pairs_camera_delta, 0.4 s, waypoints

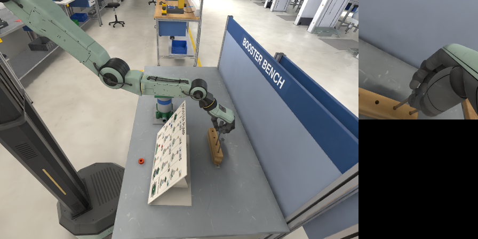R 205 46 872, 1 74 68, 99 9 -11, 10, tips 20 42 148, 31 68 148, 8 73 150, -13 50 69. Base. Camera 808, 4 -73 -68

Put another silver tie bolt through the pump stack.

position x=-2 y=-61 z=-49 rotation rx=+0.2 ry=-1.2 rz=-0.9 grip=-10 thumb thumb_x=+0 thumb_y=+12 thumb_z=-4 index index_x=-1 index_y=-3 index_z=-1 middle middle_x=+0 middle_y=-9 middle_z=-4 ring ring_x=+0 ring_y=+1 ring_z=-2 | base forward=+0 left=+0 turn_left=+0.0
